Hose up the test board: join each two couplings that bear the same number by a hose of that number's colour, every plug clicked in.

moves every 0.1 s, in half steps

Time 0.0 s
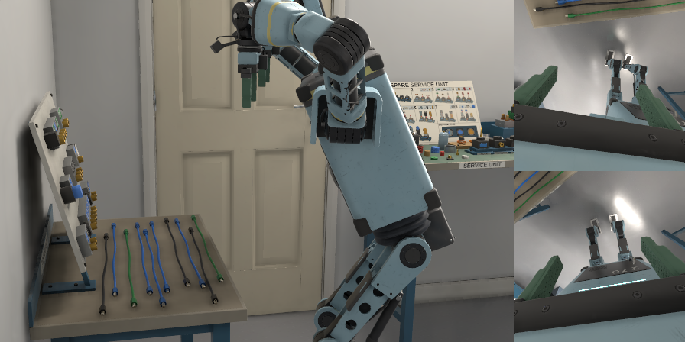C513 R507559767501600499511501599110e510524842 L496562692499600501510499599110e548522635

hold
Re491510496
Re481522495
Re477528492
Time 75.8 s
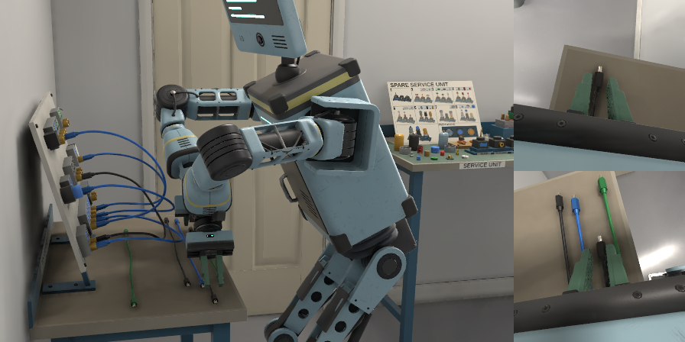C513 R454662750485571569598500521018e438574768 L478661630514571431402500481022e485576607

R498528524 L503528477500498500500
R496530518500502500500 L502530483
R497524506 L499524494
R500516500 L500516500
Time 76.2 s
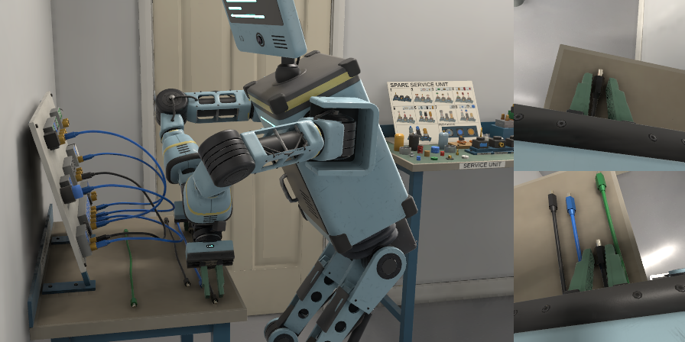C513 R453668754486571569598500520018e438578770 L479667626515571431402500480022e486580606

R500508500 L500510500
R500504500
hold
R500502500500500500483 L500502500500500500479
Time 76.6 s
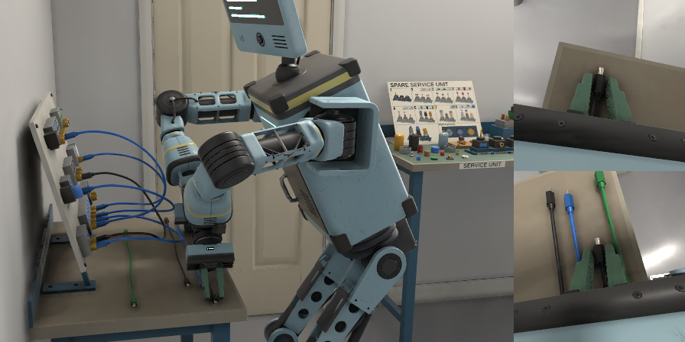C513 R453669754486571569598500520017e438579770 L479668626515571431402500480021e486580606

hold
hold
hold
R500498500 L500498500
R500480500498498501500 L497478502502504499500
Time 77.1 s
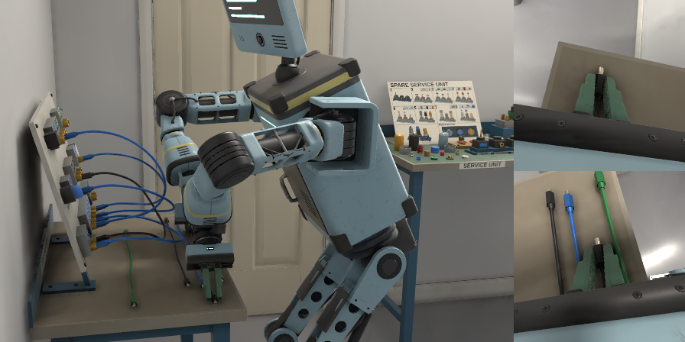C513 R453669754486571569598500520014e438579770 L478668626514570431402500480014e486580606

R501454497497494502500 L491452505502506499500
R503428494496488500500 L484426509502510499500
R504412491495484498500e503426514 L480408514502516499500
R502406487491480500500e508420514 L475400517503522498500e512426500
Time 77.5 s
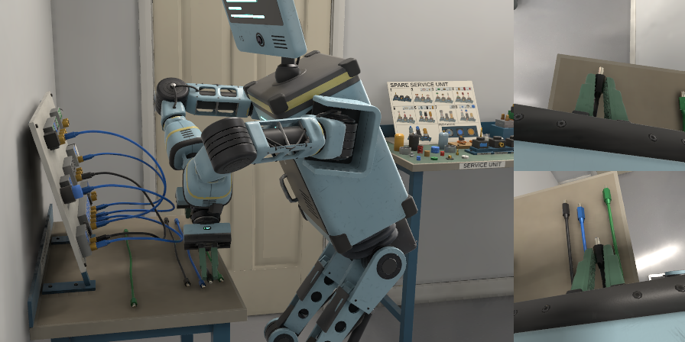C513 R454654753480573565596501528014e438567773 L475653628509572431401501488014e488570604

R503408485489476501500 L471402521503526498500
R501412481489472501500 L466406526502528496500
R497418479489468501500 L464408530504532495500
R492426474489468501500 L460410532505534497500
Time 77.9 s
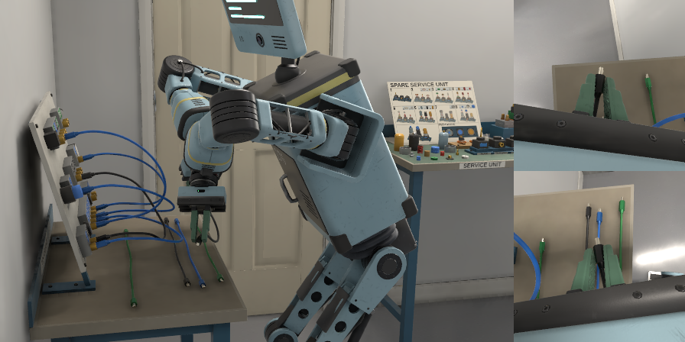C513 R454635748467578553588505547014e441552778 L468632634496574433401504510014e491555605

R489430469488468502500 L458410531505534497500
R485436465487466501500e518450529 L456412532505534497500e521444509
R482442464487466501500 L455414535505534497500e521446509
R480448461487468501500 L453414536505534497500e519454510
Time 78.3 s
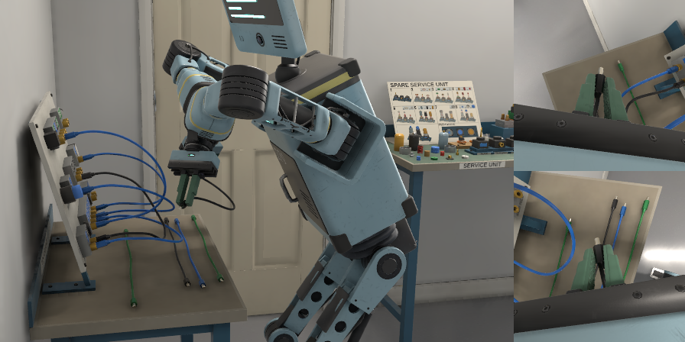C513 R451621741455582535573511567014e445541784 L458612641481577439407505536014e496543607

R475452456487468501500 L451414535505534497500e518462508
R470456455488468502500 L447414537505536497500e515468510
R469462453488466502500 L447418537505536497500e512470514
R465468451487466501500 L447418539505534497500
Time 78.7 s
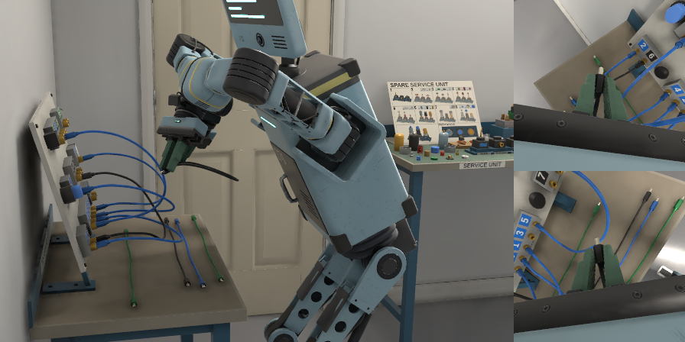C513 R445611731448584515554519582014e447537791 L447594649468580449419505559013e499536609

R460470449487468501500 L445418540505534497500
R457478448487468501500 L442420540505534497500
R453482446485468502500 L439422539505534497500
R450486443485468502500 L439428542503534498500
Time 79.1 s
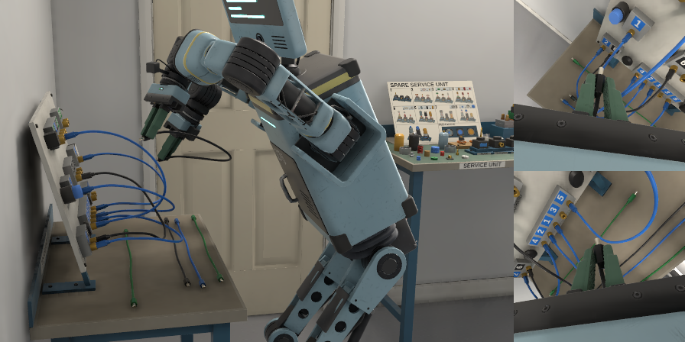C513 R435606720446584493533529590014e446540796 L435576657459583462437504577013e498532613

R448488440487466501500e492522514 L435436544503536498500
R444492438487466501500e491524508 L429452545505536497500
R439496433487466501500e487530498 L424468545505534497500
R433502430487468501500e485532490 L418494546505532497500
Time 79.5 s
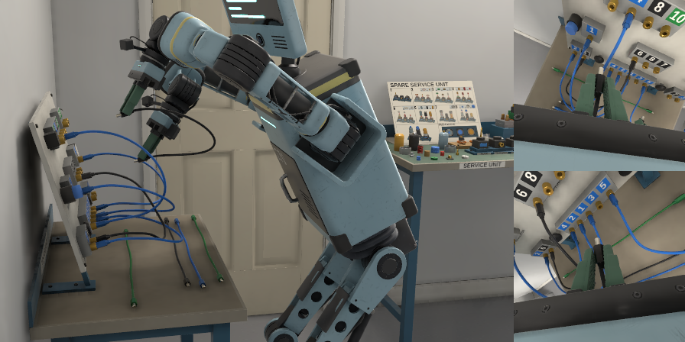C513 R423604706451582471510538592014e444545798 L420565667454585477459503591013e493531620

R427506429487472501500 L412514543504530500500
R425512437489478501500 L414540530504524500500
R427516447494484501500 L424558516503516501500
R442514462496492500500 L443556505500508500500
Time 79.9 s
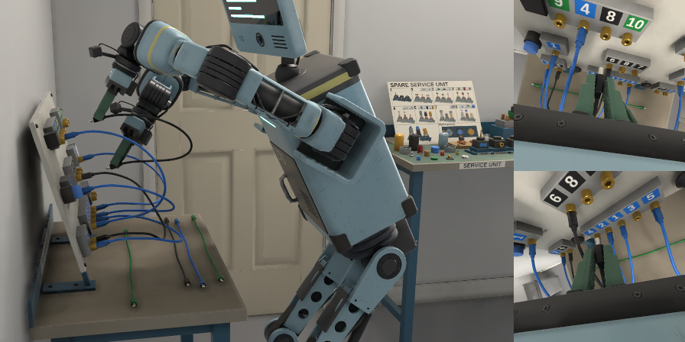C513 R407606692456579457493544589014e440553792 L402572674452587488476500597013e483538628

R464510477 L465542499500504500500
R483504491 L486520499
R496500498500500500500 L497506499
L500500500
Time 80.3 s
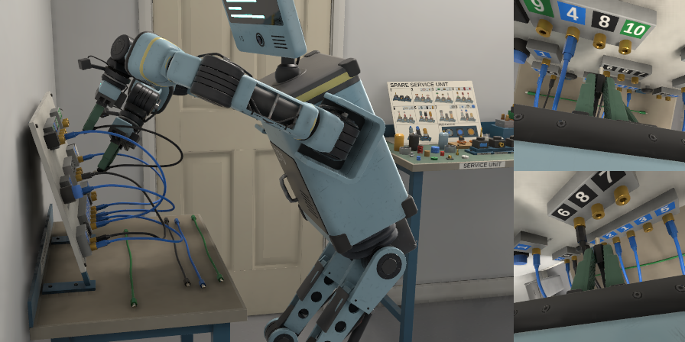C513 R402607689456579456492545589014e440555789 L397578674451587489478500598013e480542629

hold
hold
R489500509 L494496490
R479500516 L486490480502502499500
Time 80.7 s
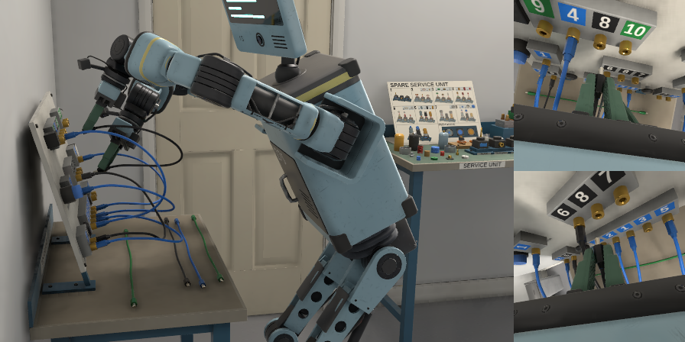C513 R401607690456579456492545589014e440556790 L396578673451587489478500598013e480542629

R474502510 L480494481
R472506500 L476504490
R476508495 L476506495
R479506496 L479506496
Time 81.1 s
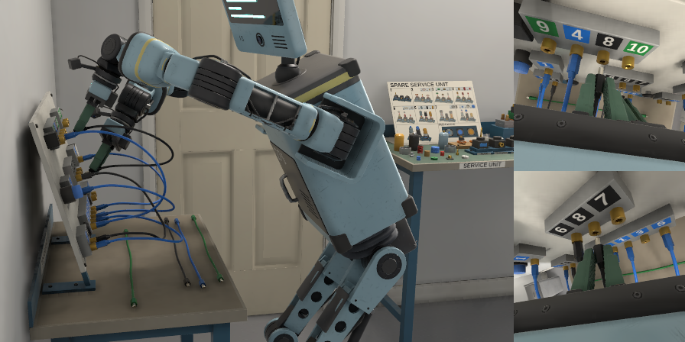C513 R395608691457579456492545589014e439558790 L391578670452587490479499598013e479543630

R479502496499500503500 L478504494
R477504497 L475506493499500503500
R473506497 L474506491
R468508495499502503500 L470508492
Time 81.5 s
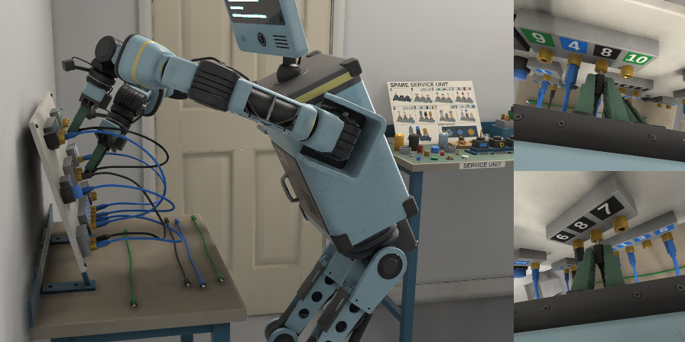C513 R393609690457579456492545589014e439559788 L388579670452587490479500598013e477545633

R465510495 L467510491
R460514495 L464514488499500507500
R458518494e499504489 L461516488
R455520493499504507500 L464518488e498502504
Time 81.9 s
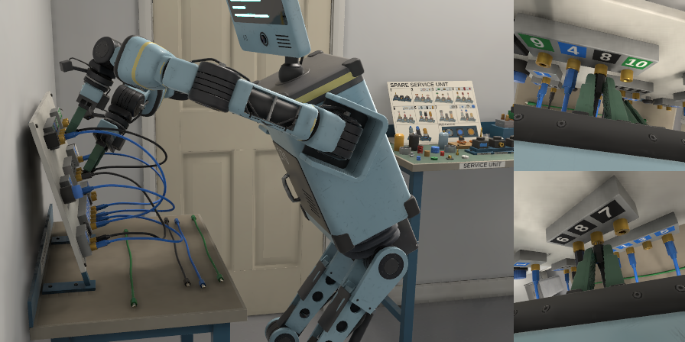C513 R392609690457579456492545589014e439559787 L387579670452587490479500598014e476546634

R455522493 L463520487
R458522494 L461522488
R459522493 L461524488
R462522494 L464524488
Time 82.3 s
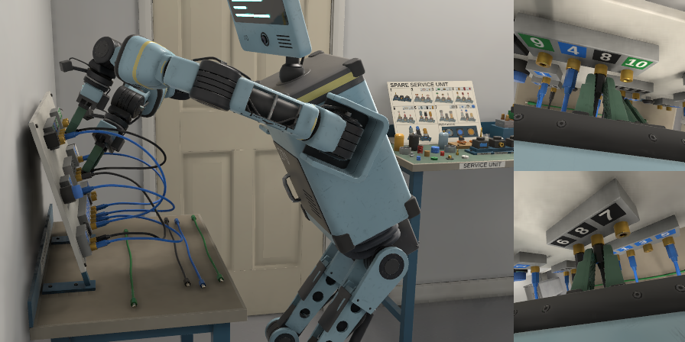C513 R391609690456578456491545589014e439559786 L387579670452587490479500598013e476545635

R473516497499502503500 L474516491500500504500
R485510497500502500500 L485508494499500503500
R493506499 L494504497500500500500
R498502501500502500500 L499500498
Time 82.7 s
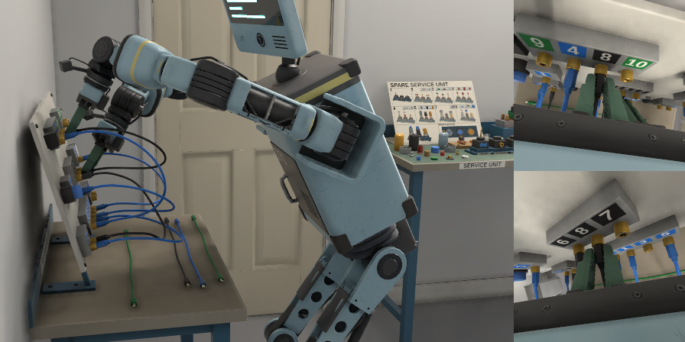C513 R391609690456578456492545589014e439559787 L387579670452587490479500598013e477544633

R498500501 L500498500
hold
hold
hold
R500502500500500500510 L500498500500500500510
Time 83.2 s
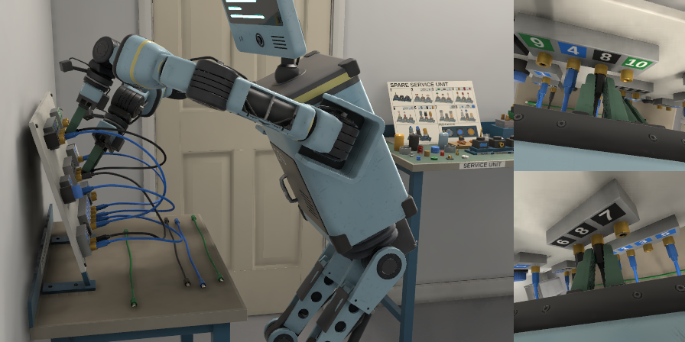C513 R391609690456578456492545589016e439558788 L387579670452587490479500598013e477544633

R500502500500500500508 L502498499500500500508
hold
hold
R503498501 L503500501
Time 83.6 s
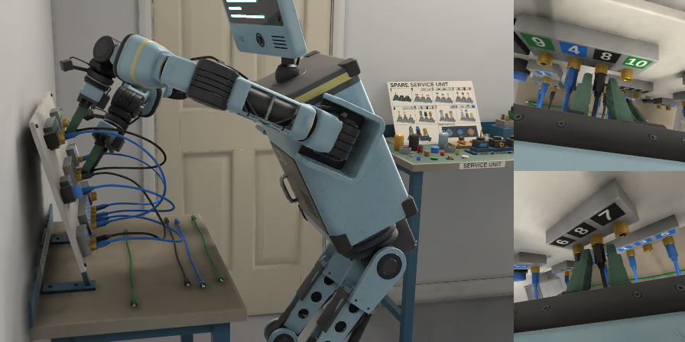C513 R391609690456578456492545589022e439559788 L388579669452587490479500598021e478544633

R516486512 L517486502
R533470525502504499500 L538468502500496500500
R550458548504510500500 L564456496498490501500
R562458564506514499500 L582454486497484502500
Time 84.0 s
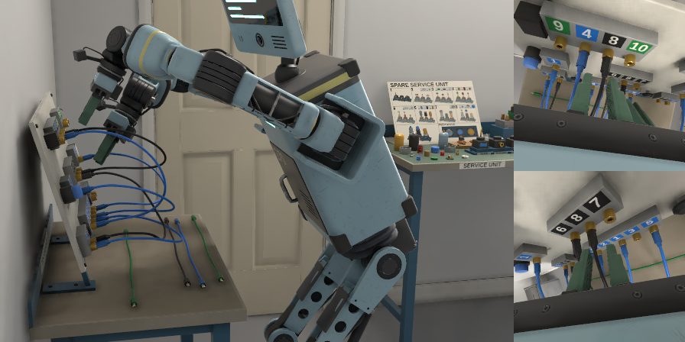C513 R399602697454579459496544590022e440554794 L398571669452586487474500597021e482539629

R560464581509520500500 L590462472497476502500
R557474589512528500500e528454553 L592476464497468502500
R557488592513532499500e527458544 L590502465496466500500
R557496592514534497500e525466541 L591528469494464501500
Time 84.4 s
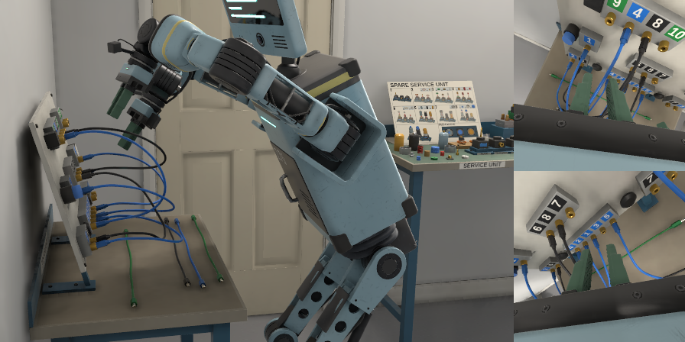C513 R412597716448582476515536592022e446545805 L417568662454585473453503588021e492533620

R558506591514534497500e523474533 L586550474494464501500
R557514589515534498500e520478528 L582566479494464501500
R554520584515534498500 L578576483497466502500
R552524576515534498500 L573580486497466502500
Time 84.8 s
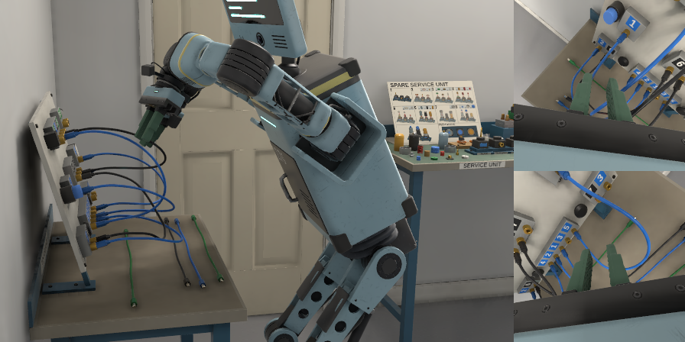C513 R424600735446584498538527588022e450540812 L435582658461582459432504573021e496533614

R548534572515534498500 L569586488494466501500e490510503
R544540569515534498500 L566586490494464501500e484510512
R542546566514534497500 L563586494497464502500e476518514
R537552562515534498500 L562588495495464503500e468524516
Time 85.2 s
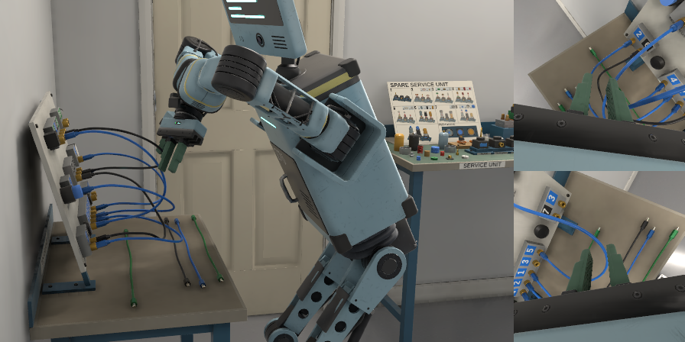C513 R434609750449584520560518578022e451540812 L449601656472579446415505552021e492536616

R533558557515534498500 L559592494495464503500e462532522
R531564554513534499500 L554594495495464503500e458540524
R528568549512532498500 L553592496495464503500e460530534
R526572545512532498500 L551592496495464503500e462522542
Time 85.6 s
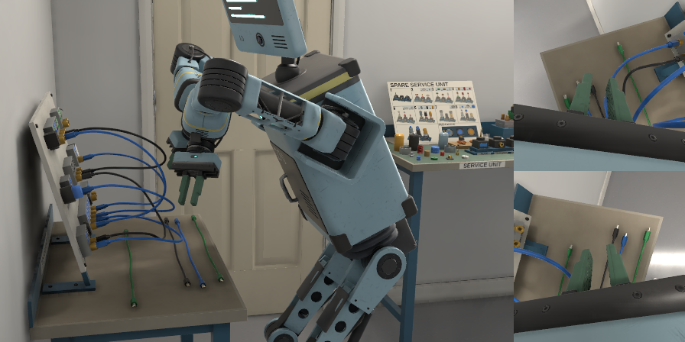C513 R441623761457581541578510562022e447545808 L461621655485576436404504528021e484543622

R524578542513530499500 L549594497495464503500e460542534
R520584539513530499500 L548596496497466502500e461564524
R513588532511530499500 L543596494497466502500e464570522
R506594527511528499500 L534598495495466503500
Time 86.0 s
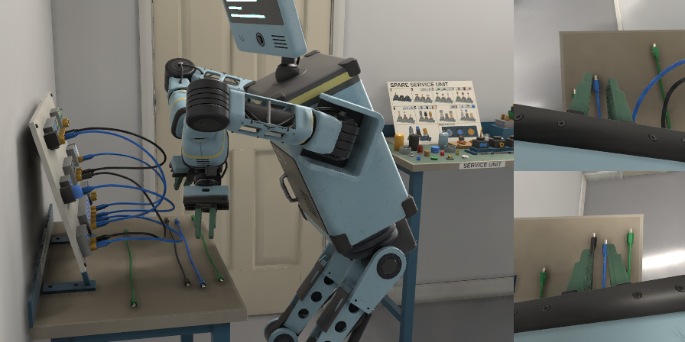C513 R444642769469576557590504544022e441557802 L471642654501573432400503502021e475555628

R497598523512528498500 L516598496495466503500e475590509
R488596516512530498500 L497590495496466505500e484588504
R482574505509526500500 L482568492498472504500
R482548501506516499500 L475542493498482501500
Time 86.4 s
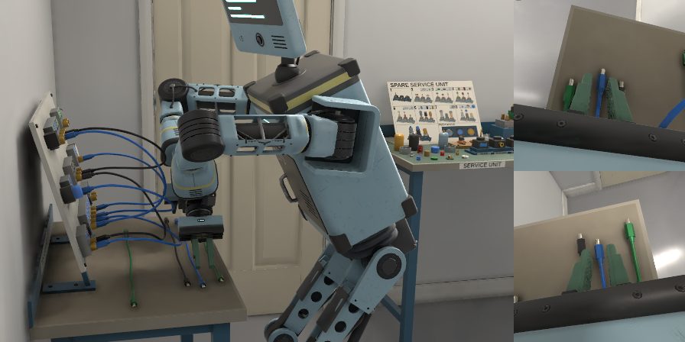C513 R442660772482571568597500525022e437572795 L470660653515571431402500479021e471572630

R491522500503508501500 L485520497498492501500
R497506499
L498500501
hold
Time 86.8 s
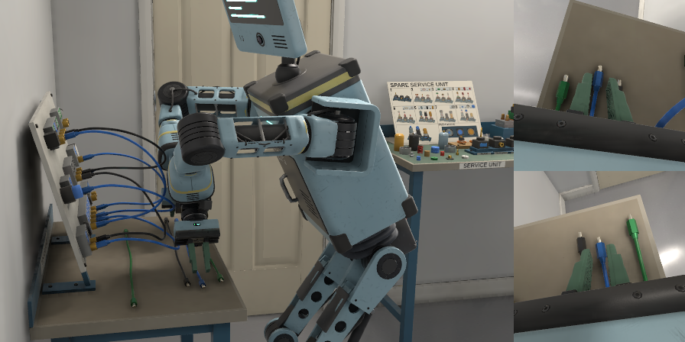C513 R441662772484571569597500523022e437575794 L469661653516570431403500477021e471574631

R501502502 L499502498
R498514513 L502514487
R496526521 L506526478
R494528515 L505528484500498500500
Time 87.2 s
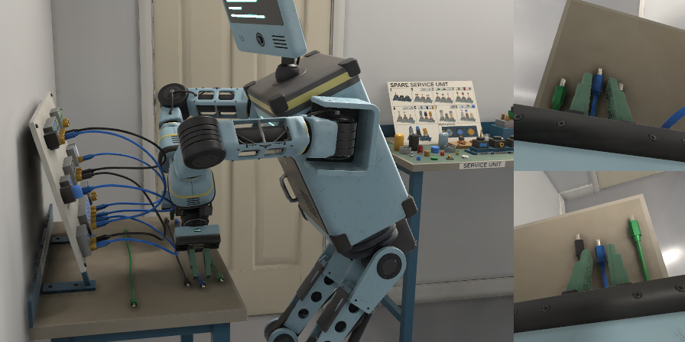C513 R440666775484571569597500523022e437576795 L470665650516570431403500477021e471576630

R498524505 L501522493
R500516500 L500516500
R500510500 L500510500
hold
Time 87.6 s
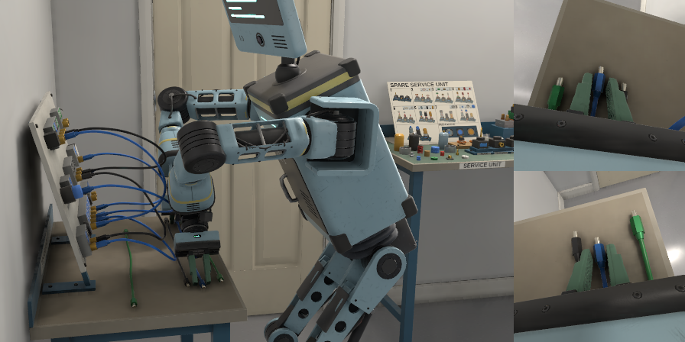C513 R440669775483571569597500523022e437579795 L470668649517570431403500476021e471578630

hold
R500502500499500498479 L500500500500500500479
hold
hold
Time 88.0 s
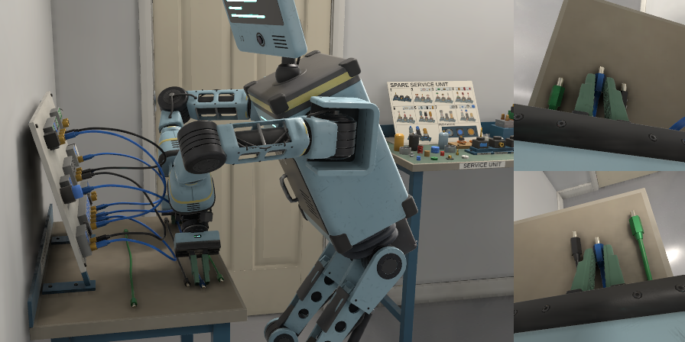C513 R440669775484571569597500523014e437579795 L470668649517570431403500476014e471578630

hold
R500498500 L503498501502502499500
R506480499497494502500e500478504 L519490501501508497500
R514456497495490503500e501460511 L535478501500516496500
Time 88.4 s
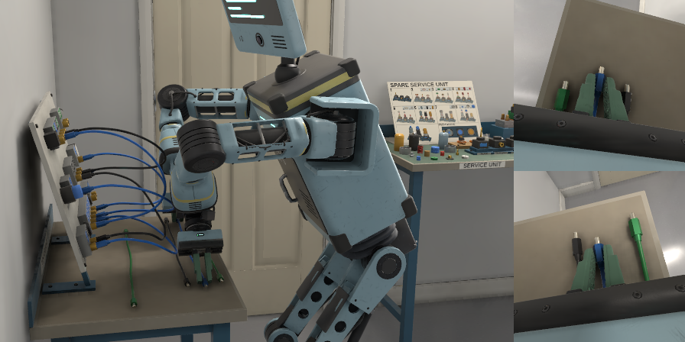C513 R441666775481572567597501526014e437577796 L472666650515571431402501480014e472577629

R512442498490482503500e506450522 L540466505500524491500
R502440499486476503500 L535460510498530488500
R486448499483472503500 L519460517498534488500
R477456499483470503500 L503464526499536487500
